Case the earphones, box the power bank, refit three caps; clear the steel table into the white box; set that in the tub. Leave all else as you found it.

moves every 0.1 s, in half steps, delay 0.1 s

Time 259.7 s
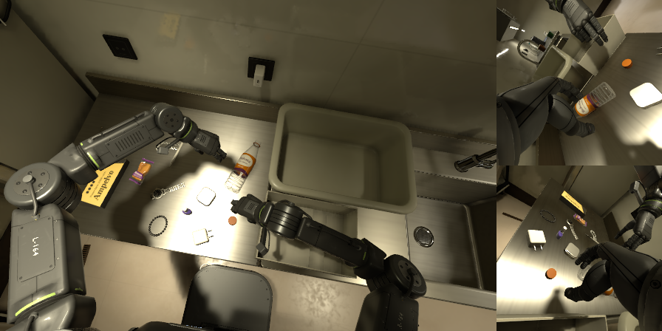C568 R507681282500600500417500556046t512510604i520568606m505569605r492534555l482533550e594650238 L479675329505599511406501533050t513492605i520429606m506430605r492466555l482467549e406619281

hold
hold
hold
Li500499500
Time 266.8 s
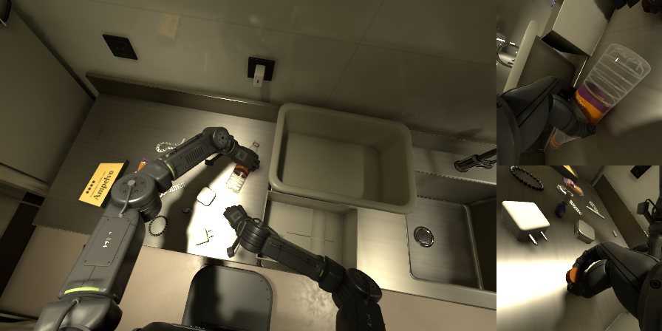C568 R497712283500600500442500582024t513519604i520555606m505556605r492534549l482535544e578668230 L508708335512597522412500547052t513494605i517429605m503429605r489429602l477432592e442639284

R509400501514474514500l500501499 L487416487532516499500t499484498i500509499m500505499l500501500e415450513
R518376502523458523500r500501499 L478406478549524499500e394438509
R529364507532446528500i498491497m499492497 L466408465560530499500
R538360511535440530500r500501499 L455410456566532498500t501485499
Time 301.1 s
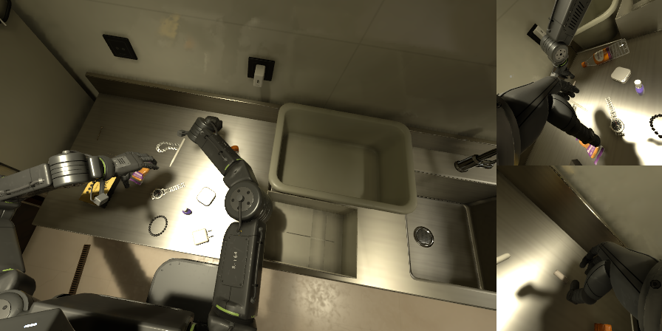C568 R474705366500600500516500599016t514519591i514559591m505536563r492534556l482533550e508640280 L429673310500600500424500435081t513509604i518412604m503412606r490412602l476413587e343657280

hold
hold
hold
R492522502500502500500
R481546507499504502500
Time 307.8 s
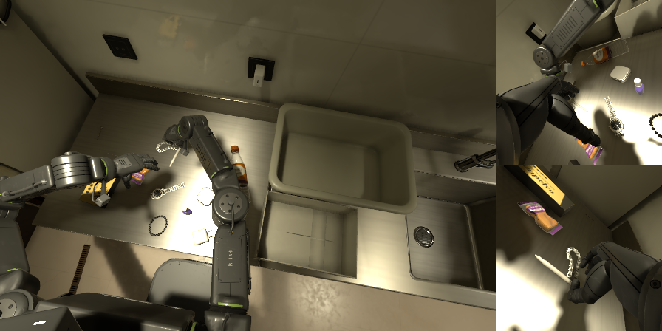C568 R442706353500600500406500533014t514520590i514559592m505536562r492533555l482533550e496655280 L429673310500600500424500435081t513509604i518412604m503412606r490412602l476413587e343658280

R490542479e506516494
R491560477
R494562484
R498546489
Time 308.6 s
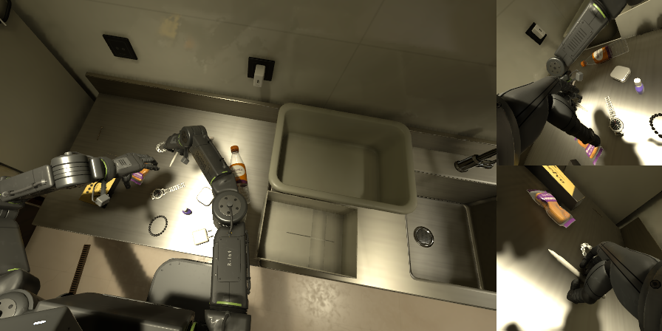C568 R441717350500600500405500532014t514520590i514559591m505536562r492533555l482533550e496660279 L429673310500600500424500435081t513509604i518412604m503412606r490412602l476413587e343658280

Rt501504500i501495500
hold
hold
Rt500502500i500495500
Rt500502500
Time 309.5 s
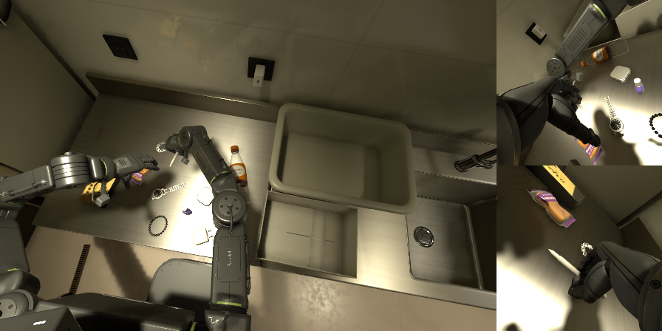C568 R441717350500600500405500532004t515526590i515550591m505536562r492533555l482533550e496660279 L429673310500600500424500435081t513509604i518412604m503412606r490412602l476413587e343658280

Rt500503500i500496500
Rt500500499i500499500
Rt500503498i500498498m500500499r500500499l501500499
Rt501505497i501496497m500500497r500500497l501500498
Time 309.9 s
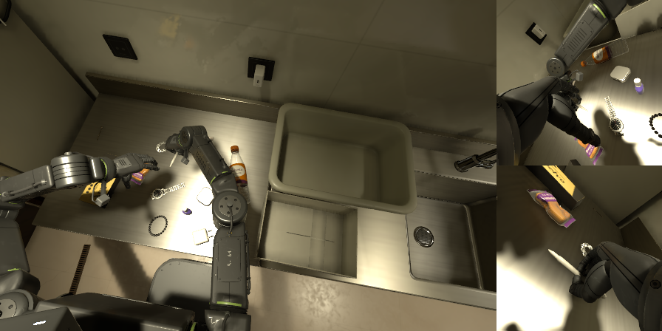C568 R441717350500600500405500532001t515528591i516547592m505536562r492533555l482533550e496660279 L429673310500600500424500435081t513509604i518412604m503412606r490412602l476413587e343658280

hold
Rt501506498i501495498m500500497l501500498
Rt500505498m500500497r500500498l501500498
Rr500500498
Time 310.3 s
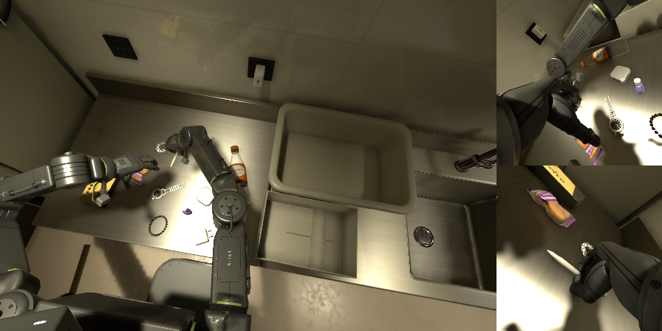C568 R441717350500600500405500532000t515529590i516546591m505536559r492533553l483533548e496660279 L429673310500600500424500435081t513509604i518412604m503412606r490412602l476413587e343658280

Rt500505498i500495498m500500497r500500498l500500498
Rr500500498l500500498
hold
Rm500500498r500500498l500500498
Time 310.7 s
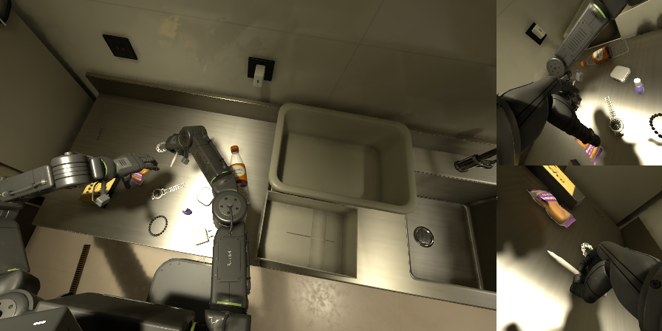C568 R441717350500600500405500532000t514529590i516546591m505537556r492533550l483533546e496660279 L429673310500600500424500435081t513509604i518412604m503412606r490412602l476413587e343658280

Lm500501500
Li499500500m500514499r500506501l500501500
Ri501494497m500501499r499501499l500501499 Lt500501500i497500500m501537488r500532496l502517505
Li496500500m502547467r501549478l505542498
Lt500501500i496500500m502534461r502545458l506551476
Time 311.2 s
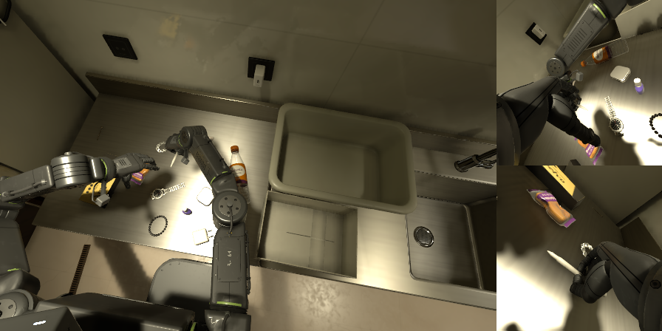C568 R441717350500600500405500532000t514529590i516546591m505537554r492534548l482533544e496660279 L429673310500600500424500435072t513510604i516411604m504439600r490432602l477423590e343658280

Lm501515470r501522460l504535462
Li499499500r501507477
Rt501505498m500500499r500501499l500501500 Lm500501495r501501494l500500483
Lr501500498l500500496
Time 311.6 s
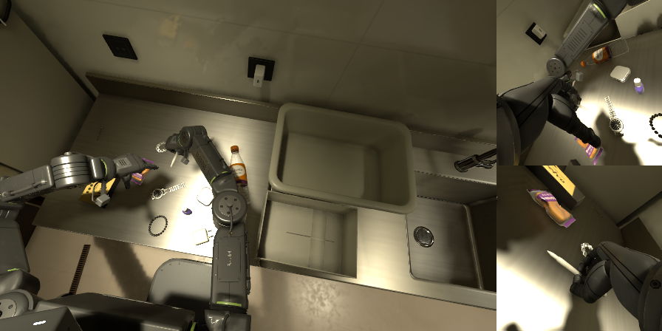C568 R441717350500600500405500532000t514529590i516546591m505537553r491534548l482534543e496660279 L429673310500600500424500435060t513510603i513411604m505463564r491466559l482468555e343658280

R502482497 Lt500495501i500504501r500500496l500500497
R504450498 Lt500491500i500509498
R521418494500504500500 Lt500489495i500512492r500500498
R551396488500508500500 Lt500487488i500510489
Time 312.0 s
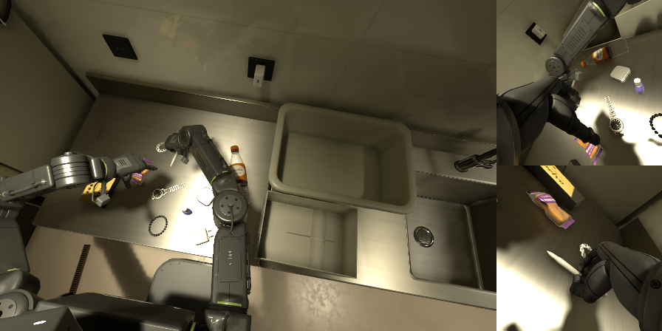C568 R441715350500600500405500532000t515529590i516546591m506537552r492535547l482535543e497659280 L429673310500600500424500435053t513505604i513417606m505463562r492466556l482467551e343658280

R587396481500512500500 Lt500489487i500509488
R622408475500516500500e635446474 Lt500489491i500510493
R646426472499516502500e638456462 L509504508500496500500t501489496i501511497e504494505
R660444469499516502500e633466451 L523516527500490500500t500494500i500501500e516484515
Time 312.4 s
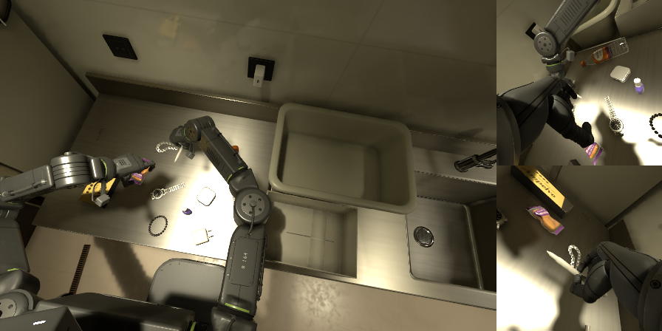C568 R455698348500600501408500539000t515529590i516546591m506537552r492535547l482535543e519648277 L429673310500600500424500435028t513489591i513434592m505463562r492466556l482467550e343657280

R665460468499516502500e622478442 L541530554500480500500t500496499i500503499m500500499r500500499l501500499e531472530
R670470469499516502500 L560546580500470500500t500501499i501503499m501500500r499500500l501500500e552460544
R672480468498518499500 L572558601502464501500t501499499m500500501e574456554
R672486468498518499500 L579564612502460501500t500499500i500503500m500500501e589464557
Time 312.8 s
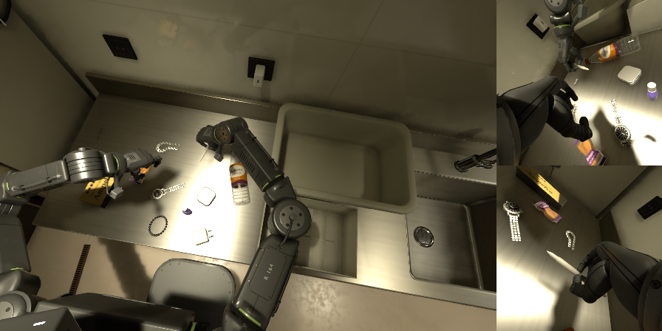C568 R477691344500600501411499546000t515529590i516546591m506537552r492535547l482535543e535646270 L434678317500600499430500429021t513484591i514438591m505463562r492466555l482467550e347654284

R654490470498516499500 L581566616502458501500t500497500
R628494474498512499500 L583566617504456501500t500499500i500502500m500500499r501500500
R589496482500508500500 L582566619504456501500t500496499i501506499m500500498r501500498l500500498
R551498488 L583568617503456499500t500500499i500501500m500500499r501500500l500500499
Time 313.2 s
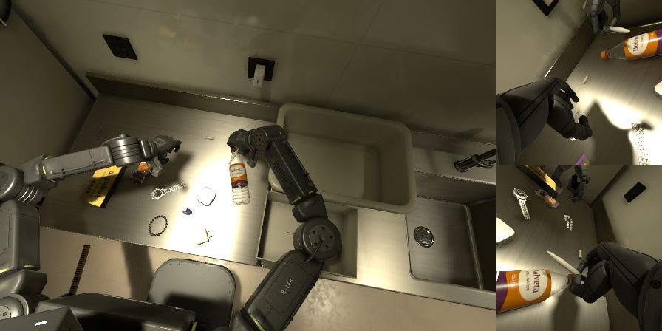C568 R503690340500600500416500554000t515529590i516546591m506537552r492535547l482535543e548645259 L447688336500600498448498415017t514482590i514441591m505463563r491466556l482467550e362651293

L583568617503456499500t500499500i500498500m500500501
R507498497498500499500 L582566615503456499500m500500501r500500501l500500501
L573560604504460501500
L560550583506468499500
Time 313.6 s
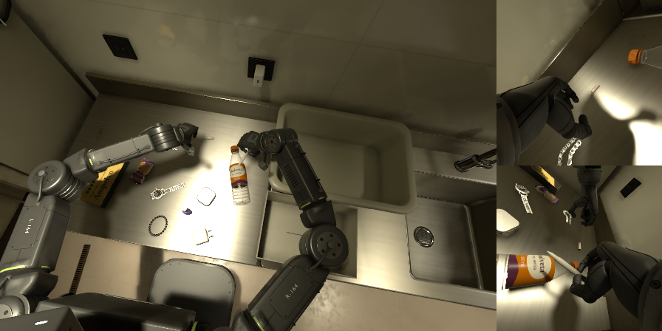C568 R509690339500600500417500555000t515529590i516546591m506537552r492535547l482535543e551645257 L462700357500600498472498404016t514480590i514441591m505463562r492466556l482467550e392656298

L542534556506478499500
R498498496 L523520530503486499500
hold
L501502503
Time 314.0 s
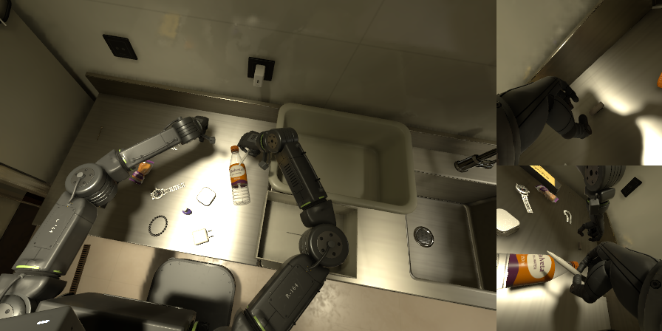C568 R509690339500600500417500555000t515529590i516546591m506537552r492535547l482535543e551645257 L468705367500600499483499401016t514480590i514440591m505463562r492466556l482467550e404657296

hold
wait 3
R497498498
R494498498 L495498497
R493498500
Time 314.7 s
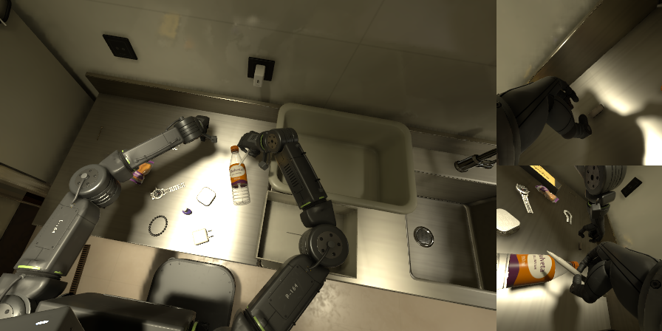C568 R509690339500600500417500555000t515529590i516546591m506537552r492535547l482535543e551645257 L469706367500600500485500401016t514480590i514440591m505463562r492466556l482467550e406657296

L495498497
hold
hold
L509520497
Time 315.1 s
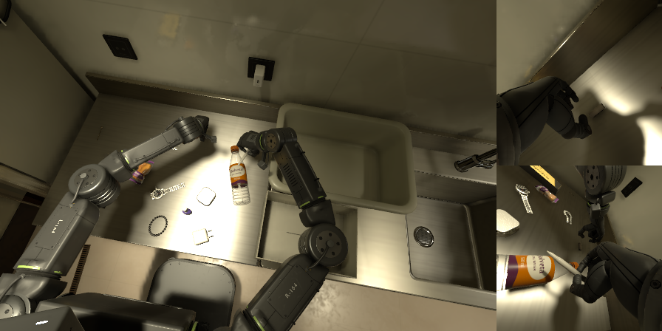C568 R509690339500600500417500555000t515529590i516546591m506537552r492535547l482535543e551645257 L468706367500600500485500401016t514480590i514440591m505463562r492466556l482467550e405657296

L521540494501500498500
L521558494e538522487
L513562494
L505546496
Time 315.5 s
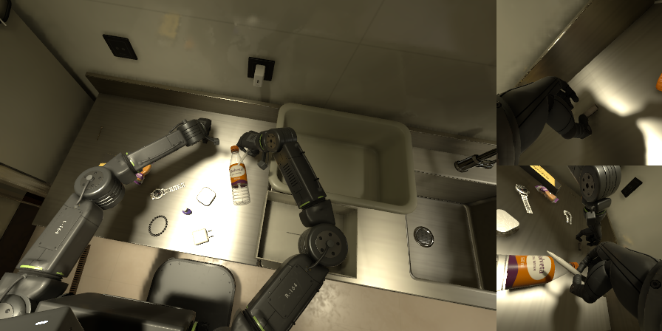C568 R509690339500600500417500555000t515529590i516546591m506537552r492535547l482535543e551646257 L471712367500600500485500401016t514480590i514440591m505463562r492466556l482467550e410660294

hold
hold
hold
hold
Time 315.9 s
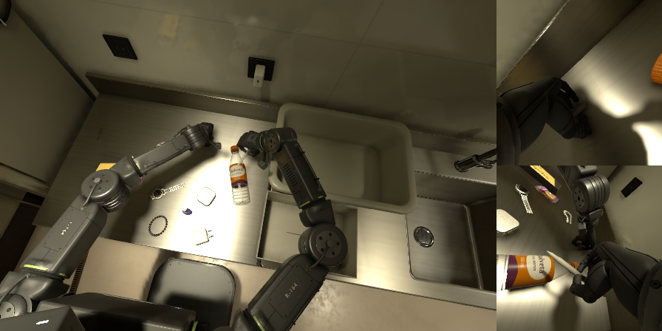C568 R509690339500600500417500555000t515529590i516546591m506537552r492535547l482535543e551646257 L472717367500600500485500401016t514480590i514440591m505463562r492466556l482467550e411662294

hold
Lt501495500i500504500
hold
Li500504500
Li500504500
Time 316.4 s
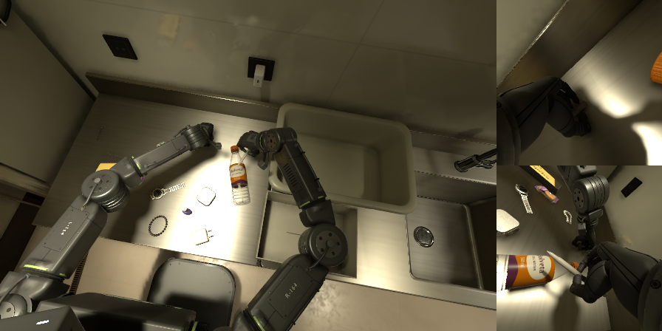C568 R509690339500600500417500555000t515529590i516546591m506537552r492535547l482535543e551646257 L472717367500600500485500401010t515476590i514444591m505463562r492466556l482467550e411662294

Li500504500
Lt500499500i501504500
Lt500498500i501505500
Lt500497500
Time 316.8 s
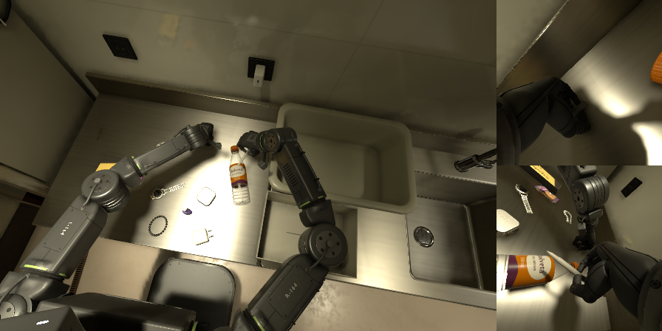C568 R509690339500600500417500555000t515529590i516546591m506537552r492535547l482535543e551646257 L472717367500600500485500401007t515475590i515448591m505463562r492466556l482467550e411662294

Lt500497500i500505500
Lt500501500i499500500
Lt500499499i500502499m500500499r500500499l500500499
Rt500504499i501494496r500501500 Lt500497498i501504498m500500497r500500497l500500498
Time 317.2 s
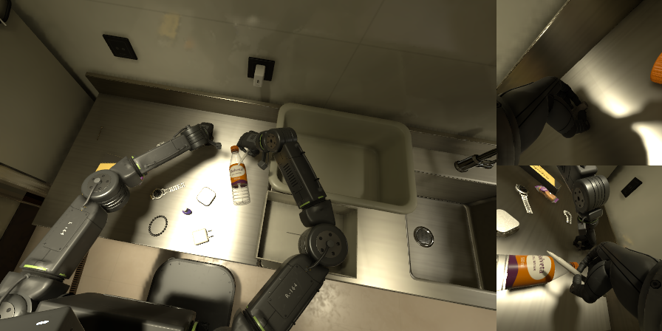C568 R509690339500600500417500555000t515529590i516546591m506537552r492535547l482535543e551646257 L472717367500600500485500401005t515474591i515450592m505463562r492466556l482467550e411662294

Li501504498l501500498
Lt501495498i501505498m500500497l501500498
Lm500500497r500500498l501499498
Lr500500498
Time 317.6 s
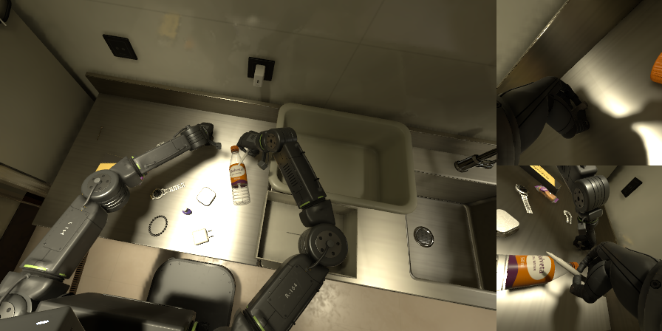C568 R509690339500600500417500555000t514529591i516546591m506537552r492536547l482535543e551646257 L472717367500600500485500401003t515473589i515451592m505463558r492466552l483467547e411662294

Lt500496499i501506497m500500497r499500498l500500498
Lr499500498l500500498
hold
L498486496m500500498r500499498l500500498
L498462496
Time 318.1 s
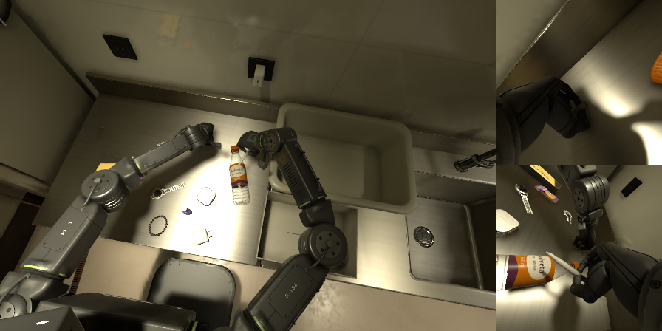C568 R509690339500600500417500555000t514529591i516546591m506537552r492536547l482535543e551646257 L472717367500600500485500401003t515473590i515451592m505463556r491466550l482467545e411662294

L497428498
L497398498m500499498r500499498l500499499
L495376497
L496364495e492434512
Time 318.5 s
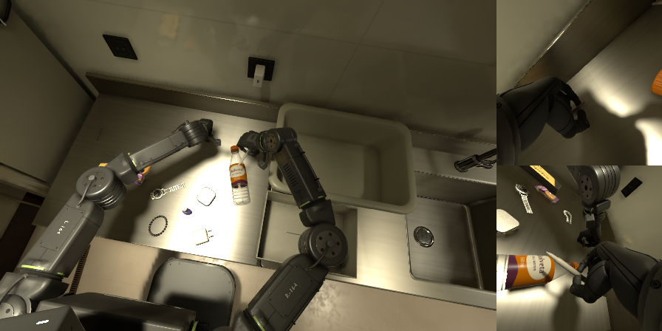C568 R509690339500600500417500555000t514529591i516546591m506537552r492536547l482535543e551646257 L472706367500600500485500401003t515473590i515451592m505463553r492465548l482466543e408656296

Rt501506498 L496362495e499428509
L498364496
L498380496
L498402496e509440497
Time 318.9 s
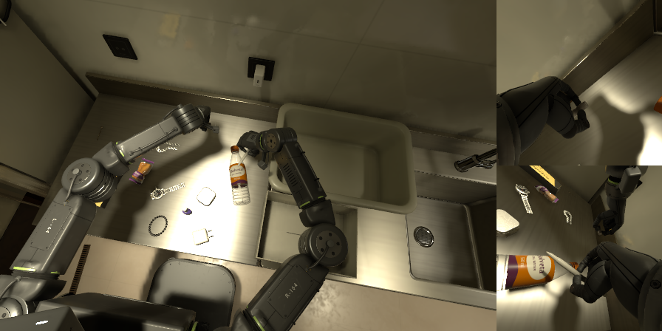C568 R509690339500600500417500555000t515529591i516546591m506537552r492536547l482535543e551645257 L472684367500600500485500401003t515473590i515451592m505462552r492465547l482466543e407645297

L498432496e509450497
L497460498
hold
hold
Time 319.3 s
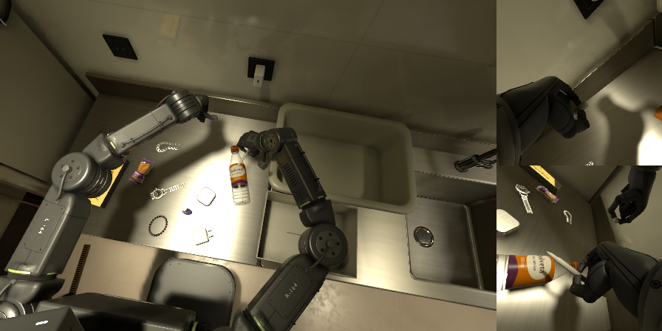C568 R509690339500600500417500555000t515529591i516546591m506537552r492536547l482535543e551645257 L472674367500600500485500401003t515473590i515451592m505462552r492465547l482466543e408638297

hold
hold
B500504500
B500516500
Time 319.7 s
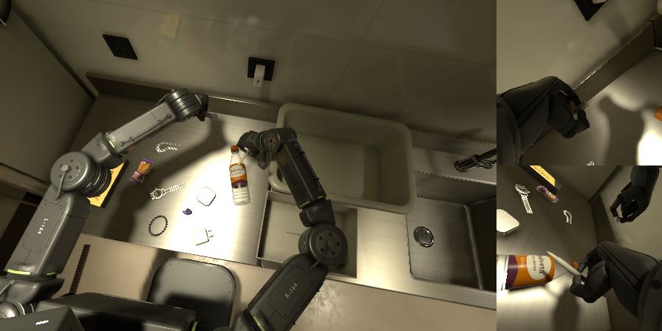C568 R509690339500600500417500555000t515529591i516546591m506537552r492536547l482535543e551645257 L472673367500600500485500401003t515473590i515451592m505462552r492465547l482466543e408638296

B500528500
B499531500
B499523500
hold
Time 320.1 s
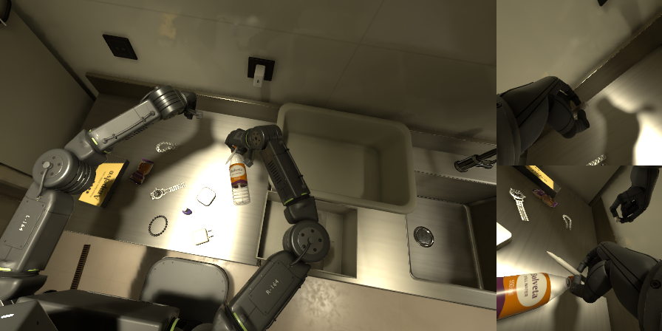C568 R496690341501600500417501555000t515529591i516546591m506537552r492536547l482535543e541645259 L459673369501600500485500401003t515473590i515451592m505462552r492465547l482466543e398638298

hold
hold
hold
hold
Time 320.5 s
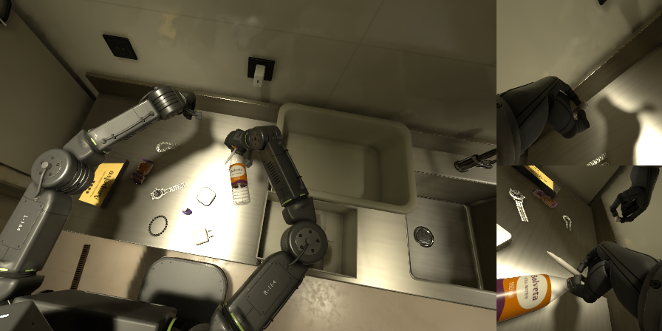C568 R498690341500600500417500555000t515529591i516546591m506537552r492536547l482535543e539646259 L461673368500600500485500401003t515473590i515451592m505462552r492465547l482466543e396638298

hold
hold
hold
L501478496500502500500t500497500i501506496r500499499l500499500
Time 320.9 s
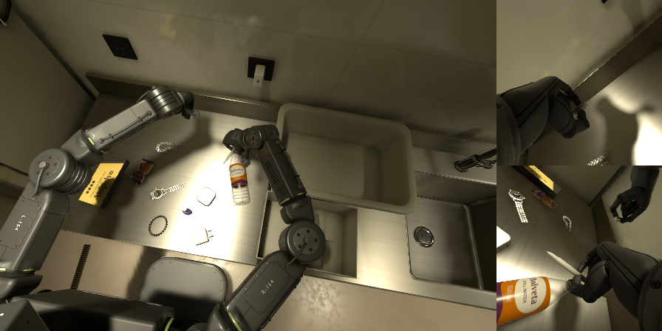C568 R497690341500600500417500555000t515529591i516546591m506537552r492536547l482535543e539645259 L460673368500600500485500401003t515473590i515451592m505462552r492465547l482466543e396638298

L497460491500508500500e498476499
L494470470500528500500e461480505
L492498447500550500500e432496512
L492528430500570500500
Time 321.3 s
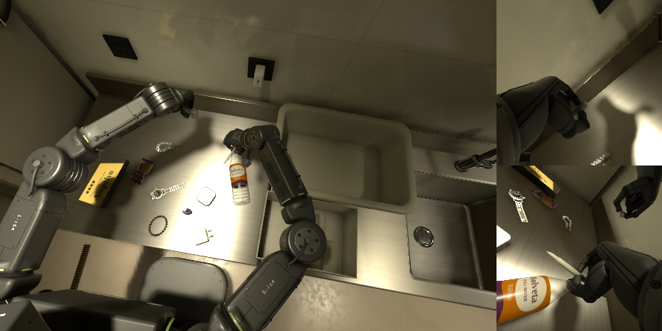C568 R497690341500600500417500555000t515529591i516546591m506537552r492536547l482535543e539645259 L460669365500600500473500404004t515474591i515452591m505462552r492464547l482465543e391635299

L493550421500582500500
L492562418498588499500
L495568417498590499500
L493570421498592499500
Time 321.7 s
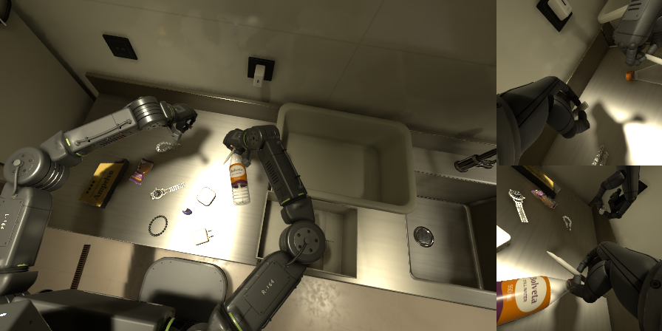C568 R497690341500600500417500555000t515529591i516546591m506537552r492536547l482535543e539646259 L459678353500600500433500426004t515474591i515452591m505462552r492464547l482465543e377642300

L495574425498592499500
L494578429498594499500e471558493
L495582432498592499500e488562492
L496586437499592497500e503562492
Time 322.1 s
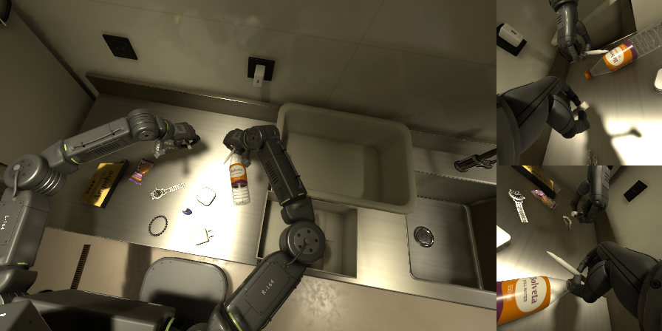C568 R497690341500600500417500555000t515529591i516546591m506537552r492536547l482535543e539646259 L458689343499600500407499462004t515474591i515452591m505462552r492464547l482465543e372650300

L497590443499592497500
L498594453498592499500
L497594462498590499500
L499582473498574499500
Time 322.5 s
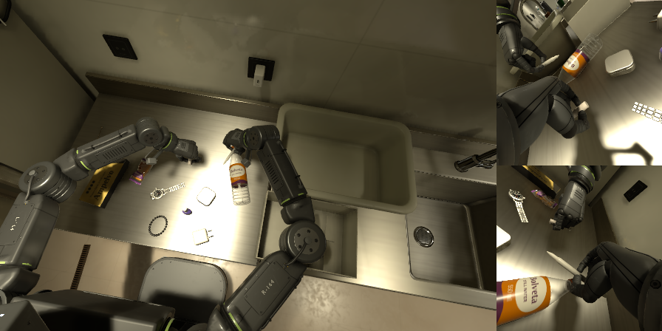C568 R497690341500600500417500555000t515529591i516546591m506537552r492536547l482535543e539645259 L458704334499600500401499512004t515474591i515452591m505462552r492464547l482465543e373660298

L499566483501554498500
L499548490501532498500
L497536493
L497522498
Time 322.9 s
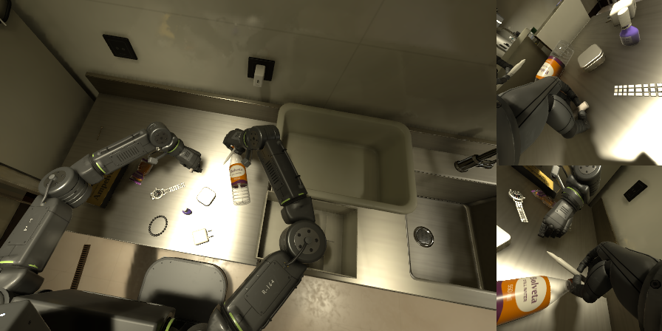C568 R497690341500600500417500555000t515529591i516546591m506537552r492536547l482535543e539645259 L458715332500600500409500541004t515474591i515452591m505462552r492464547l482465543e381667297

R497498498 Lt500495498
hold
hold
hold
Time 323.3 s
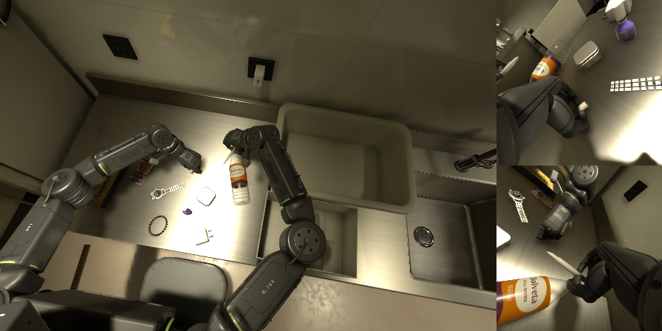C568 R497690341500600500417500555000t515529591i516546591m506537552r492536547l482535543e539645259 L458717332500600500409500542004t515473591i515451591m505462552r492464547l482465543e382667296

R496470499500498500500
R492440502
R479402506500496500500
R466378511500494500500
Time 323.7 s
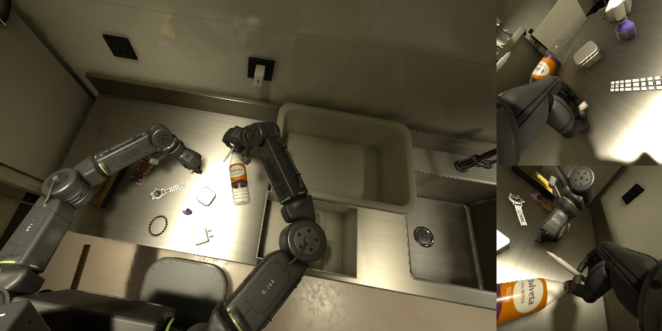C568 R496685341500600500416500555000t515529591i516546591m506537552r492536547l482535543e538644259 L458717332500600500409500542004t515473591i515452591m505462552r492464547l482465543e382667296

R449364519500492500500e451438537
R437364526500492500500e436434546
R425384530500494500500e424442553
R419412532502494501500t501506497i501495497e420444548
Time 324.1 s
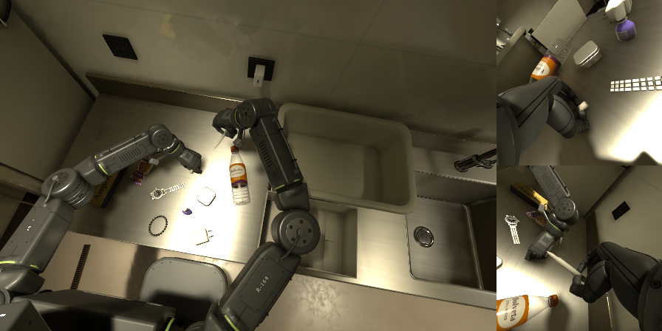C568 R487662345500600499414500551000t515529591i516546591m506537552r492536547l482535543e529633266 L458717332500600500409500542004t515473591i515451591m505462552r492464547l482465543e382667297

R416460533502494501500e422464545
R420510533
R431566528503494499500
R444608523502494501500
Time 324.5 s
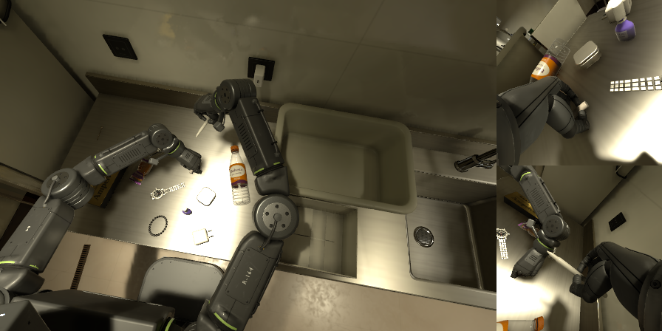C568 R474660351499600500412499548000t515529590i516546591m506537552r492536547l482535543e519630273 L458717332500600500409500542004t515473591i515451591m505462552r492464547l482465543e382667297

R460638514502492501500 L499500497
R472650510502492501500
R481654504502492501500
R487656501500492500500
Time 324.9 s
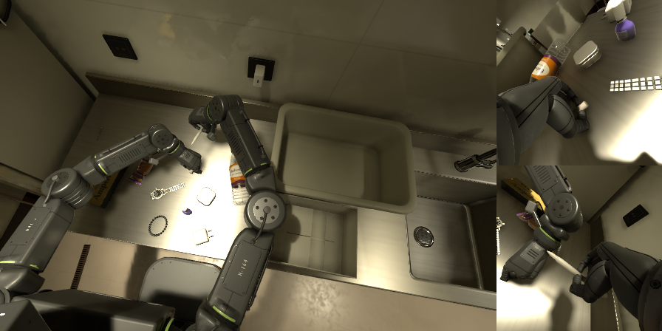C568 R469680353499600500411499545000t515529590i516546591m506537552r492536547l482535543e516639275 L458717332500600500409500542004t515473591i515452591m505462552r492464547l482465543e381668297

R491656499e476580503
R497652498501496498500e472578503
R497632498e470568502
R498606496e472556503 L499498497
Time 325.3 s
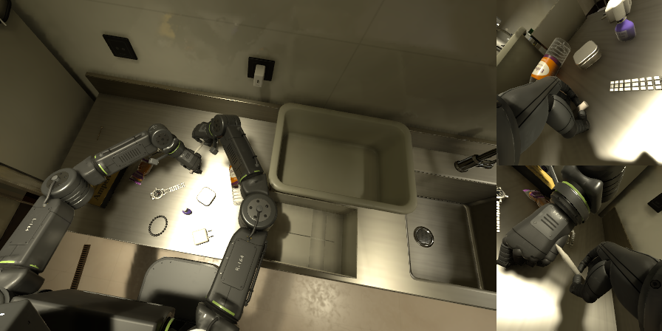C568 R468707354499600500409499542000t515529590i516546591m505537552r492536547l482535543e512655276 L458717332500600500409500541004t515473591i515451591m505462552r492464547l482465543e381667296

R498568496
R499534497502500501500t500504499i501497500l500501499
hold
Rt499502502i499500502m500499510r500498508l500498507
